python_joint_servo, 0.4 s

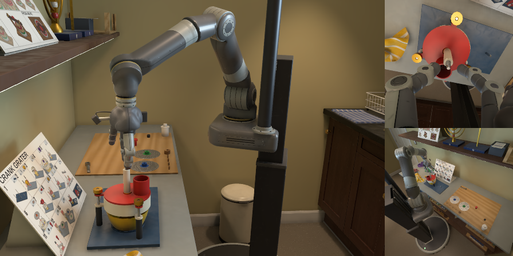R joints -79 36 -22 83 -10 75 91, 339 548 249, 3 -3 -100, 56 -83 4, 32, tips 0 -29 176, 30 124 157, 0 26 178, -30 125 157. Torso joints 791. Base. Camera -135 1535 672, 24 -93 -28, -96 -26 3
arm.servo_j([-1.381, 0.630, -0.386, 1.454, -0.166, 1.311, 1.580])
arm.gripper.move(0.032)
arm.move_thumb(0.000, -0.029, 0.176)
arm.move_index(0.030, 0.124, 0.157)
arm.move_middle(0.000, 0.026, 0.178)
arm.move_ring(-0.030, 0.125, 0.157)
torso.move(0.791)
base.move(0.000, 0.000, 0.000)

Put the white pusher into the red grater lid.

arm.servo_j([-1.367, 0.508, -0.408, 1.556, -0.210, 1.333, 1.533])
arm.move_index(0.030, 0.124, 0.158)
